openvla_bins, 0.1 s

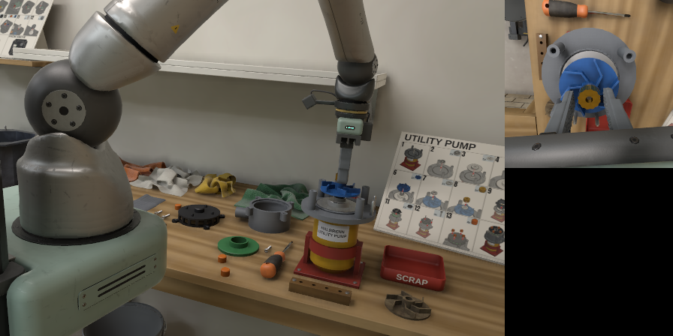R 190 12 900, -7 96 25, 20 -24 95, 35. Base. Camera 448, 7 -97 -25

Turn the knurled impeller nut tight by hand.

128 128 128 128 128 128 81 128 128 128
